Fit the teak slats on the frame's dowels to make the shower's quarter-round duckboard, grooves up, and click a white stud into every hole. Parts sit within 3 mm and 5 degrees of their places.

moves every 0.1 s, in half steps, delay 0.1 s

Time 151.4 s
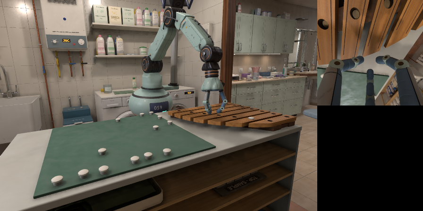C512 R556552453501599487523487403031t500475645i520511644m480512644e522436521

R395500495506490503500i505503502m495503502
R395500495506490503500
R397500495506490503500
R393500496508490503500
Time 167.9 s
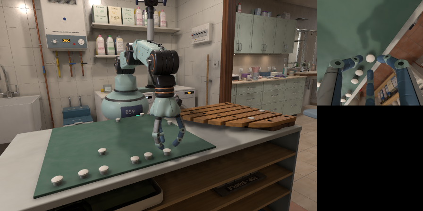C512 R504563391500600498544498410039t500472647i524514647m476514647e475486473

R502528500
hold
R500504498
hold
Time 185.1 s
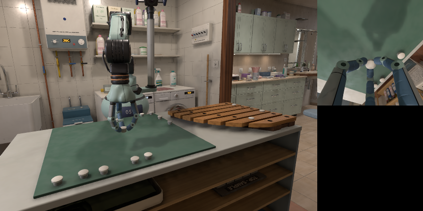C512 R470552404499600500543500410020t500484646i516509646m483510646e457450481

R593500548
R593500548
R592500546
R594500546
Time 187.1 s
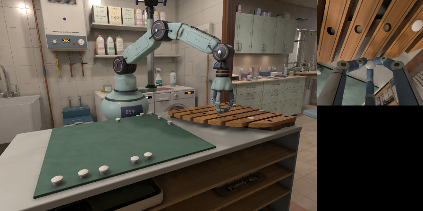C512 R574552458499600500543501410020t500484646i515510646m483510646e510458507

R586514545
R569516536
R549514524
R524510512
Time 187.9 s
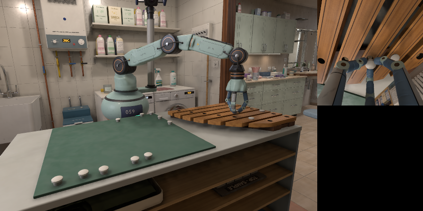C512 R590556466499600500543500410020t500484646i515510646m483510646e519472511

hold
hold
R498514500
R496526501
R498526502
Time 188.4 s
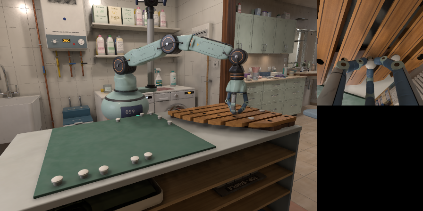C512 R590559467499600500543501410020t500484646i515510646m483510646e519472511

R500518500
Ri483490490
hold
hold
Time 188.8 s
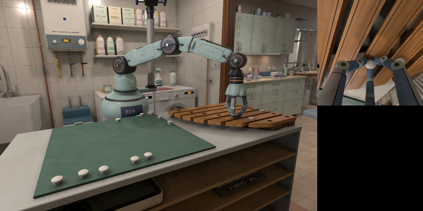C512 R590561467499600500543500410020t500484646i515510646m483509646e519473511

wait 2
Rt500507497i491495496m510495495
Rt500499500i499500500m501500500
Rt500498500i502501500m498501500
Rt500496500i503502500m496502500
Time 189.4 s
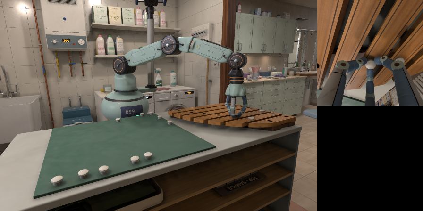C512 R590561467499600500543500410021t500483646i516510646m483510646e519473511

R500502500i503502500
Rt500497500
Rt500497500m499500500
hold
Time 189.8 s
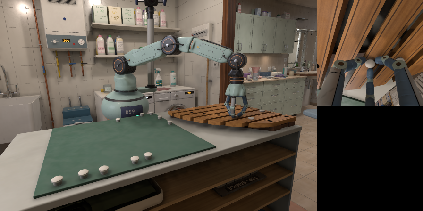C512 R590561467499600500543500410029t500479646i519512646m480512646e519473511

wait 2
R500492498i502501500
R501476496498500500500
R504474487494500497500i501500500
R511486471487500494500t500499500
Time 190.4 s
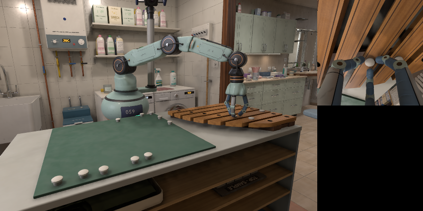C512 R590558466500600499543499410031t500477646i521512646m479511646e519471511

R514504468487500494500
R509522481492500497500
R503532494
R500536500498500500500m499501501
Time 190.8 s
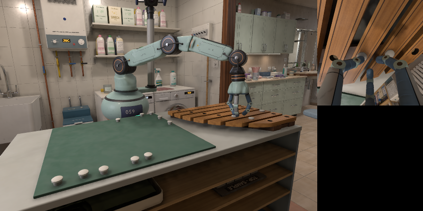C512 R592559461503600492543492410031t500477646i521512646m479511646e519473510

R500540498t500497502
hold
R503536492t500494505
Rt500493506
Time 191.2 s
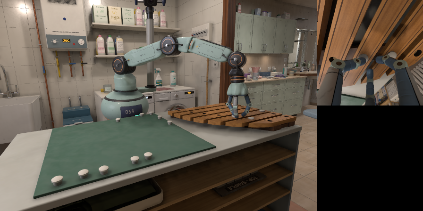C512 R592560462503600492543492410030t500480643i521512646m478512647e519474510

Rt500492506
R503522492t500487507i503502501m498501500
R503502492t500485506
R493480483t500484506
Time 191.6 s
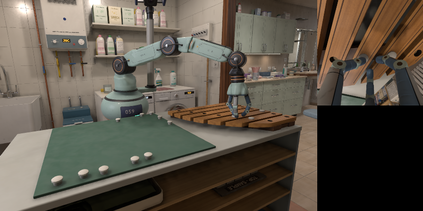C512 R592559462503600493543492410031t500480645i521512646m478512647e519474510

R469464468t500485504
R447460453t500497500i501500500
R431478438t500506497
R425496429502500500500t500508497
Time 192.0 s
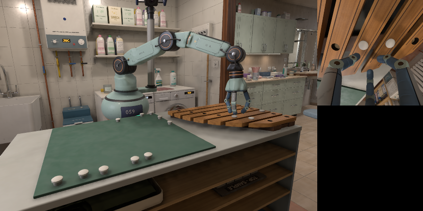C512 R586553455503600492543491410044t500464650i523514647m477513647e515467508

R421500426
R419500426t500503499
R421500430
R423500430
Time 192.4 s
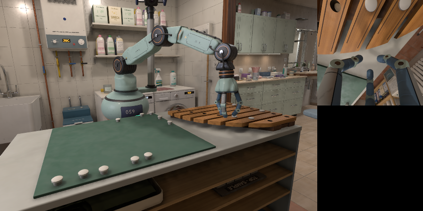C512 R569552439503600493543492410039t500472647i524514647m477513647e506462500

R421500428502500502500
R419500426
R421500426
R421500428
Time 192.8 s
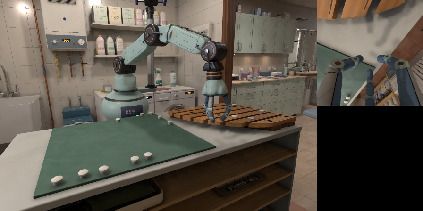C512 R549552421503600494543493410039t500472647i524514647m477513647e495464490

R421500428
R423504428
R423512430502500502500
R431516438
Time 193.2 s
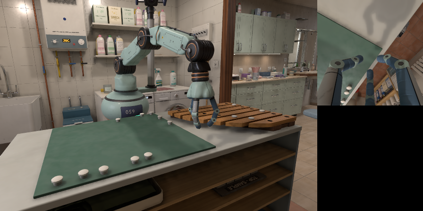C512 R532553406503600494543493410039t500472647i524514647m476513647e487472482

R449518453
R470512473
R488506490
hold
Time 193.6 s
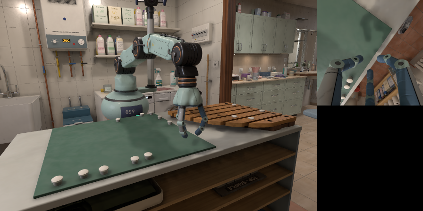C512 R523556397502600495543494410039t500472647i524514647m476513647e484479478

hold
hold
hold
R502500500
hold
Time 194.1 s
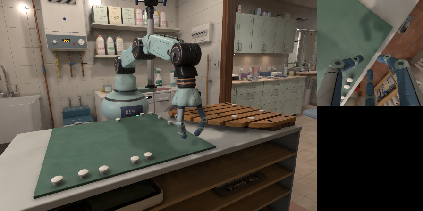C512 R523556397502600495543494410039t500472647i524514647m476513647e484479478

hold
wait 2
B500497500
B500492500
B500487500
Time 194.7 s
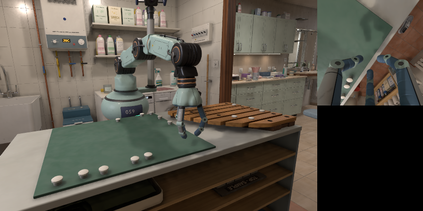C512 R522556397502600495543494410039t500472647i524514647m476513647e483480478

B500483500
B500479500
B500476500
B500473500
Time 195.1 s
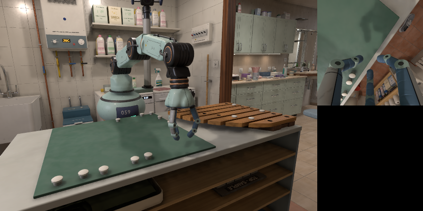C512 R514556393502600495543494410039t500472647i524514647m476513647e475480473

B501470500
B501467500
B500466500
B500464500
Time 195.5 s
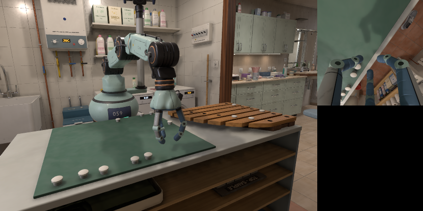C512 R503556387502600495543494410039t500472647i524514647m476513647e466480469

B500463500
B500462500
B500461500
B501462501
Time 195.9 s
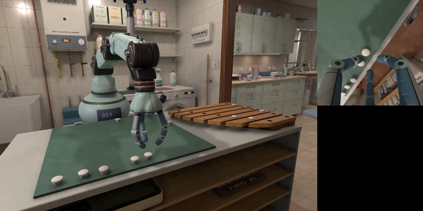C512 R488556380502600495543494410039t500472647i524514647m476513647e451480462

B501464501
B500465500
B500466500
B500469500
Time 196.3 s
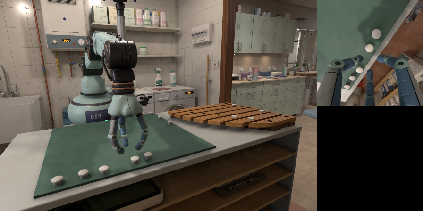C512 R474556373502600495543494410039t500472647i524514647m476513647e437480455

B500471500
B500474500
B500477500
B500482500
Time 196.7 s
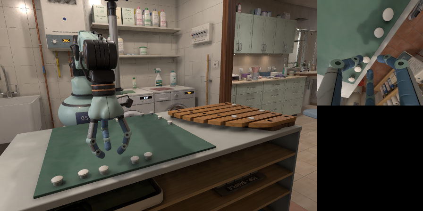C512 R462556367502600495543494410039t500472647i524514647m476513647e423480448

B500486500
B500490500
B500493500
hold
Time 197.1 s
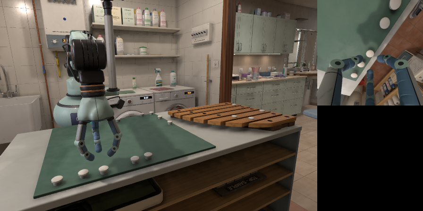C512 R458556366502600495543494410039t500472647i524514647m476513647e419480446

hold
hold
R504516503502500500500
R506534503504500501500
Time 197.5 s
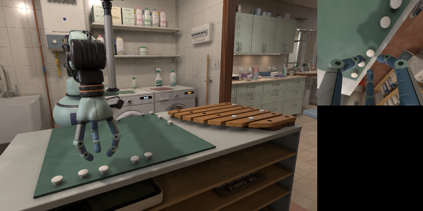C512 R458556366502600495543494410039t500472647i524514647m476513647e419480446

R508544501
R508544501502500502500
R504536501
R500528500
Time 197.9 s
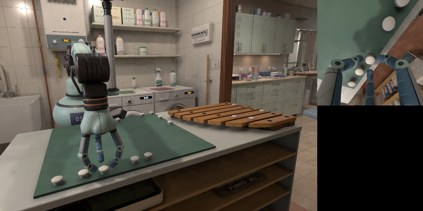C512 R459565366501600497543497410039t500472647i524514647m476513647e420490445

R498514500
R500504500
hold
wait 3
R498498500
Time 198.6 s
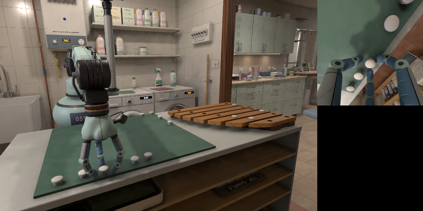C512 R459568366501600497543497410039t500472647i524514647m476513647e420493445

hold
R498500498
hold
hold
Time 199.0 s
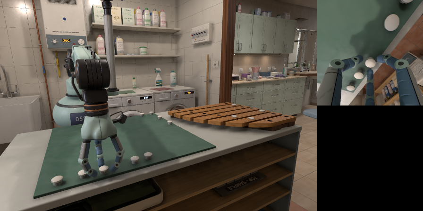C512 R459568366501600497543497410039t500472647i524514647m476513647e420493445

hold
Rt500506500i495497500m505497500
hold
Rt500506500i495497500m505497500
Rt500506500i495497500m505497500
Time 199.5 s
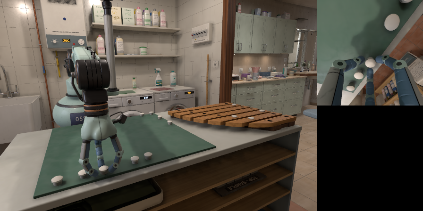C512 R459568366501600497543497410030t500478647i520511647m480511647e420493445

Rt500506500i495497500m505497500
Rt500506500i494497500m505497500
Rt500502499i498499499m502499499
Rt500507496i491494495m509495495
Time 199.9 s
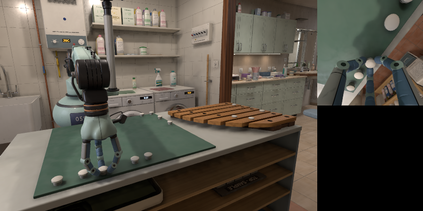C512 R459568366501600497543497410023t500481648i517510648m484509648e420493445

Rt500513493i484490490m516491491
Rt500517492i479487487m520489488
Rt500514494i482489490m516491491
Rt500511495i485491492m513493493
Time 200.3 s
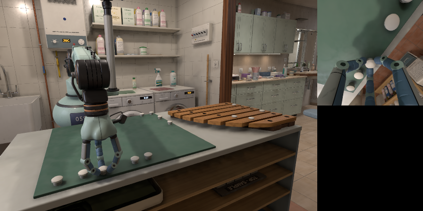C512 R459568366501600497543497410020t500483646i517510647m485508646e420493445

hold
hold
R500476502
R503450505
R513432520
